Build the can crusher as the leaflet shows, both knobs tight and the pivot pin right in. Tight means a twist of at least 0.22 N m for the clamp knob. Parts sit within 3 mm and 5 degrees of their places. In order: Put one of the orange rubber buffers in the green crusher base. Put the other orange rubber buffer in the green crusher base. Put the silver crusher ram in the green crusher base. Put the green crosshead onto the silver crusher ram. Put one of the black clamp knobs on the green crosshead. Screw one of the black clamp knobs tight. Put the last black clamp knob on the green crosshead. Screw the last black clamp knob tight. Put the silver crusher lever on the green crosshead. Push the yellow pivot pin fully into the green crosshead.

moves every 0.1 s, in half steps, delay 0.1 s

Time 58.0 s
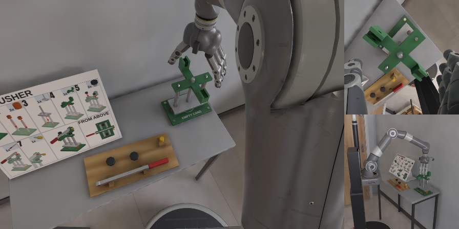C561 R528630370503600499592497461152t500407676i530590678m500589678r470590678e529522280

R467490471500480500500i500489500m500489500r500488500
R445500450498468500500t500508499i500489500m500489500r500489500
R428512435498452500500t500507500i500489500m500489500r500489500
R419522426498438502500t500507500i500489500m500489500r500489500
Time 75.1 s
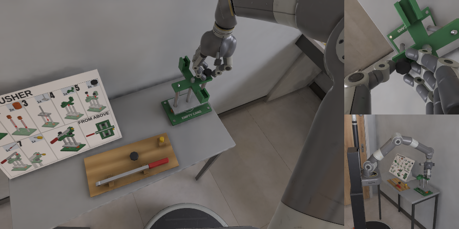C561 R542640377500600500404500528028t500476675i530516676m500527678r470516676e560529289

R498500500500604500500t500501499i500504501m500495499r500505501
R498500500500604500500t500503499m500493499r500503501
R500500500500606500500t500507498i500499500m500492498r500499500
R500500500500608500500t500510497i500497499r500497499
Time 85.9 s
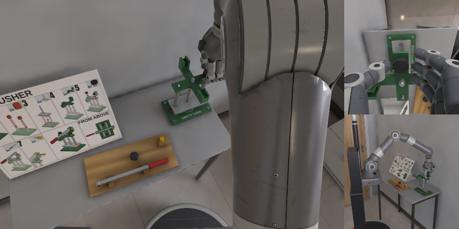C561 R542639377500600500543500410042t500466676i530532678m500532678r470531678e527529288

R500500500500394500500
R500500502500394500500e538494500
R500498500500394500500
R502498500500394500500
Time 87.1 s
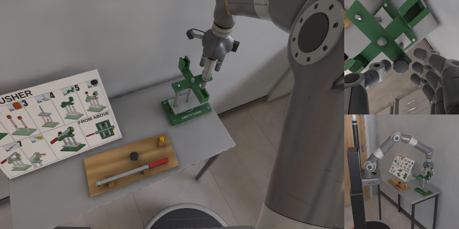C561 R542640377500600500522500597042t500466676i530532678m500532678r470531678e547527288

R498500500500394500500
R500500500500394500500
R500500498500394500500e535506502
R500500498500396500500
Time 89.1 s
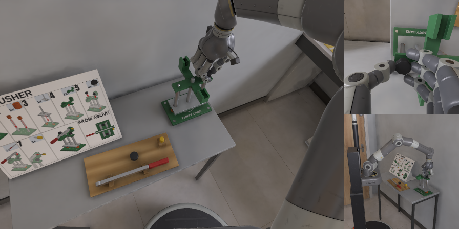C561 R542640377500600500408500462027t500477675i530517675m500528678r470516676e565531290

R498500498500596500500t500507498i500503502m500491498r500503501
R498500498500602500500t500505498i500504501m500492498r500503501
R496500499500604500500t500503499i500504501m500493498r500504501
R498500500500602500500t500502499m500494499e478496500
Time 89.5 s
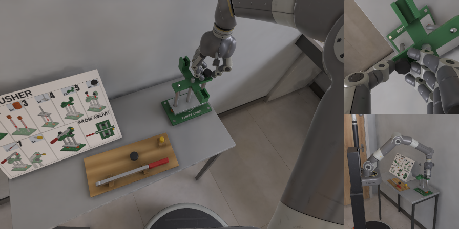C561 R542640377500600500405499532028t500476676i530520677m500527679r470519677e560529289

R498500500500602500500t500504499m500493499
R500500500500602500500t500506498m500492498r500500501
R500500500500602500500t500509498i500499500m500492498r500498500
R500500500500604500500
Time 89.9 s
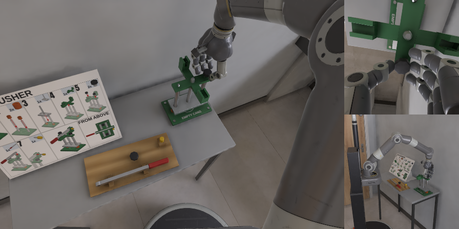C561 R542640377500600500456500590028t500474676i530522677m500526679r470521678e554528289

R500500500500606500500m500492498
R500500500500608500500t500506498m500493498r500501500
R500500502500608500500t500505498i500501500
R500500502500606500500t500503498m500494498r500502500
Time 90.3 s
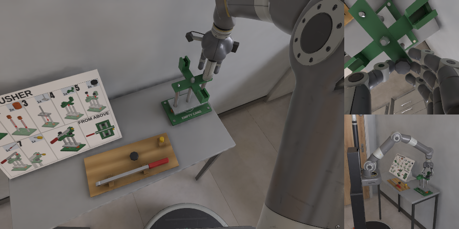C561 R541640377500600500536500593028t500475676i530521677m500527679r470520677e548527288

R500500502500606500500t500503499i500502500
R500500500500608500500t500504499i500501500m500494498e478500502
R500500500500608500500t500508498i500499500m500493498r500499500
R500500500500606500500t500511497i500497500m500491498r500497500
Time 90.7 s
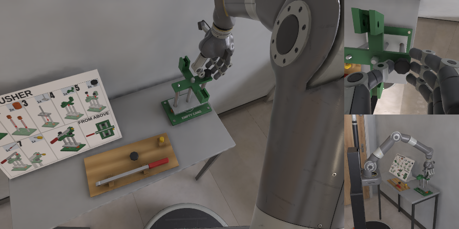C561 R541640377500600500593500537029t500474676i530523677m500526678r470521677e542527288

R500500500500606500500
R502500500500606500500t500509497
R502500500500608500500t500506498i500501500m500492498r500501500
R502500500500608500500t500504498i500502500m500493498r500502500
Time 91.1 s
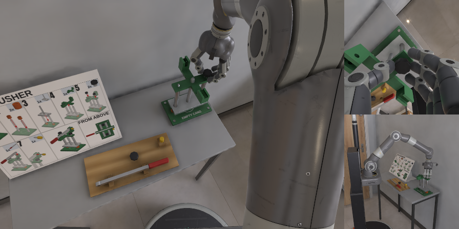C561 R541640377500600500591500458028t500475676i530520677m500527679r470519677e535527289

R502500500500606500500t500503499m500494498r500503500
R502500500500606500500i500502500
R502500500500606500500t500506498i500501500m500493498r500501500
R502500500500588500500t500509498i500499500m500492498r500498500
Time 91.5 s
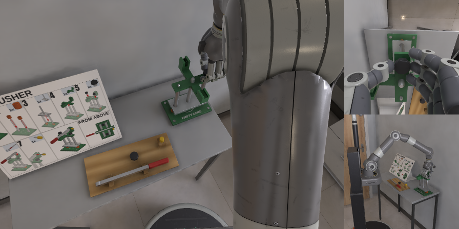C561 R541640377500600500530500405029t500474676i530522677m500526678r470522677e528529289

R500500500500564500500t500508498i500498500
R500500498500536500500t500503499i500499500m500497499r500499500
R500500498500512500500t500499500i500501500m500501500r500502500
Rt500497500i500503500m500502500r500504500
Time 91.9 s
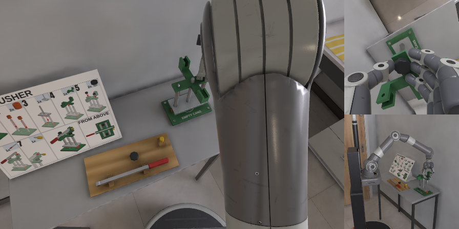C561 R541640377500600501489501401029t500474676i530521677m500527679r470520677e523531289

Rt500496500i500505500m500503500r500505500
Rt500496500i500506500m500504500r500505500
Rt500494500i500507501m500504500r500507501
Rr500506501
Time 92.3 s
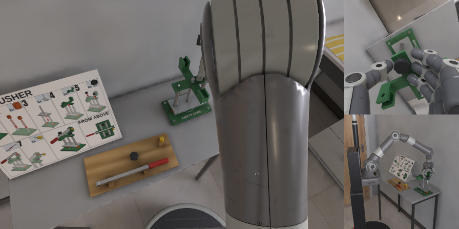C561 R541641377500600500489500401037t500470676i530527677m500530679r470526677e523531289

Rm500501500
Ri500502500r500503500
hold
R500498498500482500500r500501500
R501496496500458500500e522492496
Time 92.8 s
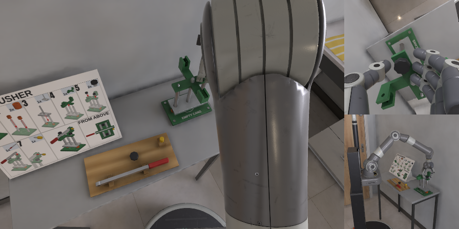C561 R541641377500600500489500401043t500466676i530531678m500532679r470531678e523531289

R502496498500430500500
R502496500500408500500
R500498500500396500500
R500500500500392500500
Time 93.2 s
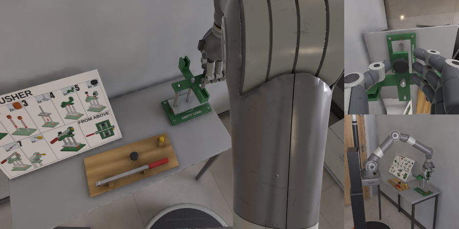C561 R542640377500600500539500408043t500466676i530531678m500532679r470531678e528529288

R500500500500394500500
R500500502500394500500
R500500500500392500500
R500498500500392500500
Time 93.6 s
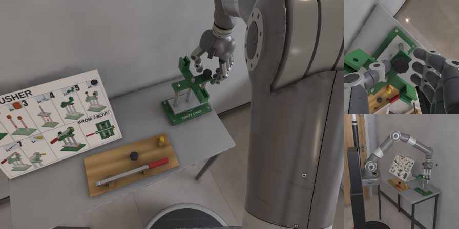C561 R542640377500600500594500466043t500466676i530531678m500532679r470531678e535527288

R500498500500394500500
R500500500500394500500
R500502500500394500500
R500500500500394500500e537502504
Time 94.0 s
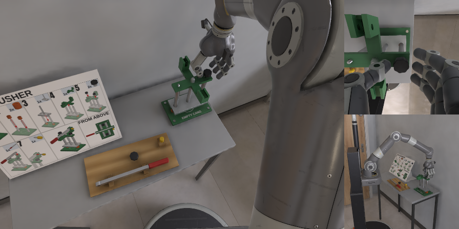C561 R542640377500600500589500546043t500466676i530531678m500532679r470531678e541527288

R500500500498394500500
R500500502500394500500
R498500500500392500500
R498500498500394500500
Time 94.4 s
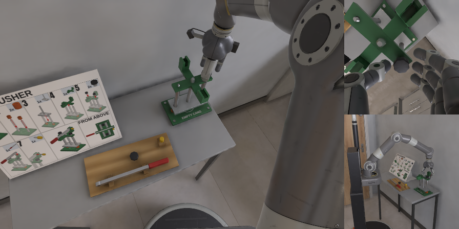C561 R542640377500600500527500596043t500466676i530531678m500532679r470532678e548527288

R500500500500394500500
R500500500500394500500
R500500500500396500500
R500500500500396500500
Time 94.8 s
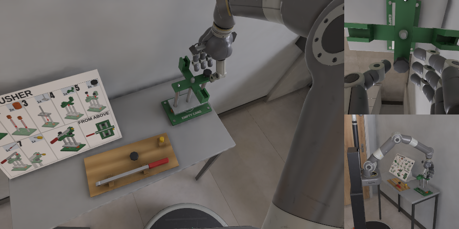C561 R541640377500600501447499585043t500466676i530531678m500532679r470532678e554528289

R500500500500398500500
R500500498500398498500
R500500498500398498500
R500500498500400500500
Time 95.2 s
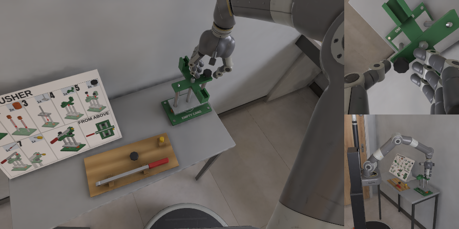C561 R541640377500600501402500522043t500466676i530531678m500532679r470531678e560529289

R502502502498410500500t500509499i500492500m500490499r500492500
R507504503498428500500t500504499i500499500m500497499r500499500
R507504505500456500500t500513496i500494498m500493498r500494498
R504502501502482500500t500505500i500495500m500499500r500495500
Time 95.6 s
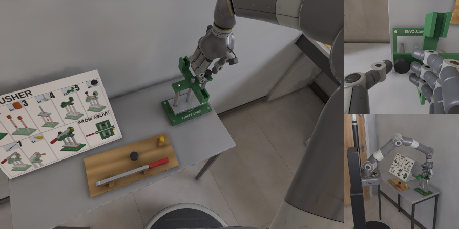C561 R542640377500600500410500456034t500470676i530527678m500527678r470528678e564531290

Ri500496500m500499500r500496500
Rt500496502i500497501r500497501
Rt500499500i500499500r500499500
R500500500500512500500t500511496i500495498m500492498r500495498e505502503
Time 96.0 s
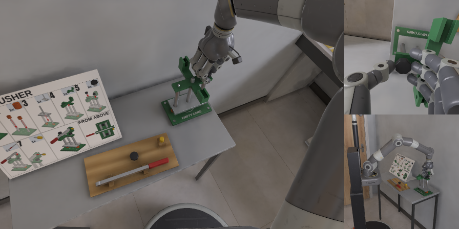C561 R542640377500600501414500449031t500474676i530523678m500529678r470524678e565532290

R502500500500534500500t500523491i500490496m500486496r500489496
R502500500500560500500t500528487i500487495m500483494r500486495
R499500496500584500500t500524489m500481494r500490497
R497500496500598500500t500523489i500493498m500477493r500494498
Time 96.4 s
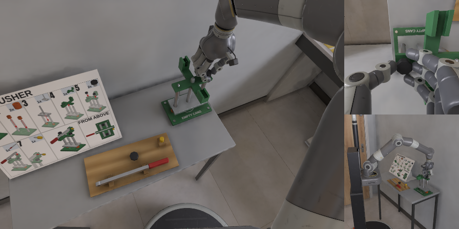C561 R543641377500600500404500472027t500480674i530514674m500530678r470514674e564531290

R493498497500602500500t500522490i500496500
R493498497500604500500m500475493r500498500
R494498499500604500500
R494500499500602498500t500523490i500499500
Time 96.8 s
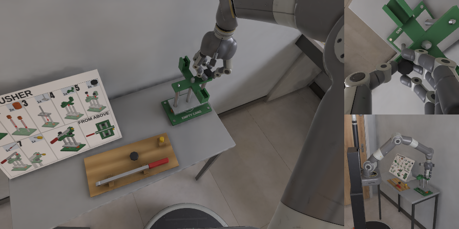C561 R543641376499600500412499547026t500481674i530508673m500531678r470508673e559529289

R494500501500602498500
R494500503500602500500
R495500505500602500500
R495500505500602500500
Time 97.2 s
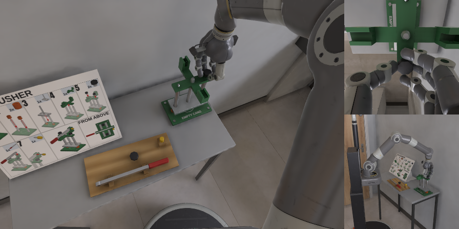C561 R542641375500600500471500596026t500481674i530507673m500531678r470507673e552527288

R497500507500604498500i500499500m500474493r500499500
R497500507500608498500e474502502
R499500506500608500500
R501500506500608500500
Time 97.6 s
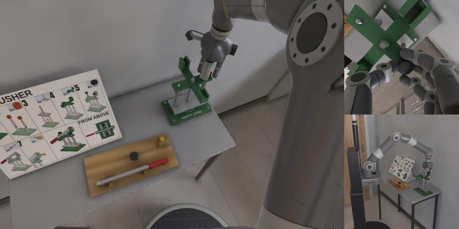C561 R540641376500600500548500587026t500481674i530506673m500531678r470507673e546526288

R503500508500608500500t500524489i500499500m500473492r500499500
R503500506500608500500
R505500505500608500500
R507500505500610500500
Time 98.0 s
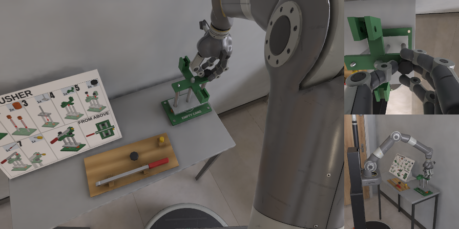C561 R540641377500600500597500524026t500482674i530505673m500531679r470506673e539527288

R509500503500610500500
R508500501500608500500
R508500499500608500500
R508500499500608500500
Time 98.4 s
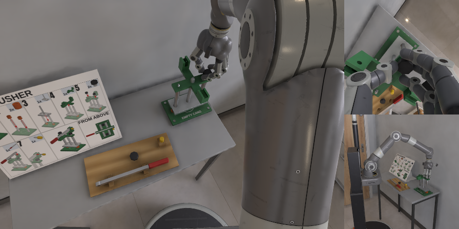C561 R540641378500600500583500444026t500482674i530505673m500531679r470505673e532529289

R508500497500608500500
R507500495500604500500e476506500
R505500495500586500500
R505500493500562500500
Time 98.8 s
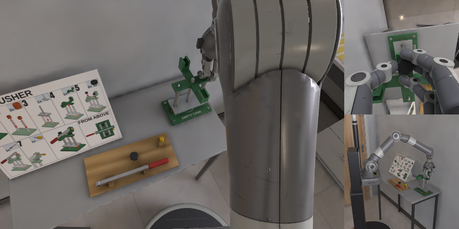C561 R541641379500600500517500402026t500481675i530505673m500531679r470505673e526531290

R503500493500536500500
hold
hold
Rt500519492m500479495r500499500
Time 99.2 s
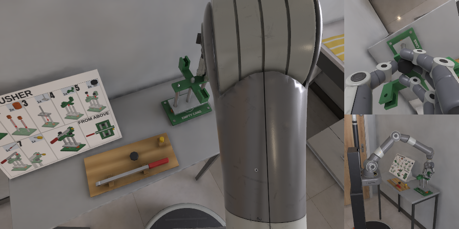C561 R541641379500600500488500401026t500481675i530505673m500531679r470505673e523531290

Rt500506498m500493499
Rt500499500i500501500m500501500r500501500
Rt500498500i500502500m500502500r500503500
Rt500498499i500504500m500504499r500505500
Rt500498499i500505500m500505499r500505500
